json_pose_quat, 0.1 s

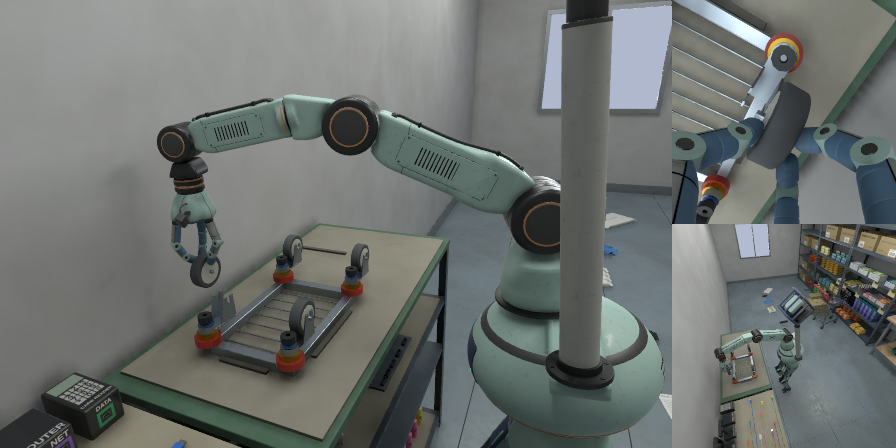R 652 138 216, -1 0 -100, 100 -7 -1, 21, tips 0 -25 147, 12 10 144, -12 10 144. Base. Camera 15 852 607, 38 -86 -34, -92 -39 -4
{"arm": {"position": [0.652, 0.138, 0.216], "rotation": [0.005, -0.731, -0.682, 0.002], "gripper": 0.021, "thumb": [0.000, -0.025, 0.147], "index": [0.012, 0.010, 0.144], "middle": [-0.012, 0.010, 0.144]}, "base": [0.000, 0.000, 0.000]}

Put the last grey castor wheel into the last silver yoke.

{"arm": {"position": [0.636, 0.125, 0.205], "rotation": [0.007, -0.743, -0.669, 0.008], "gripper": 0.007, "thumb": [0.000, -0.004, 0.138], "index": [0.012, -0.005, 0.140], "middle": [-0.011, -0.005, 0.140]}}
